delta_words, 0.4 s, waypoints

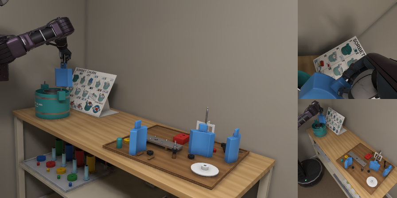R -525 222 1801, 2 100 0, 8 0 100, 7, tips 12 28 104, 20 48 106, 4 47 105, -9 36 47, -18 35 43. Base. Camera 547, 2 22 97, 100 -7 0

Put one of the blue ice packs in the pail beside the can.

R left 50 down 4 away 32 ccw 2 close 7t501520492i499492497m501489494r501499500l500500500 B500501500
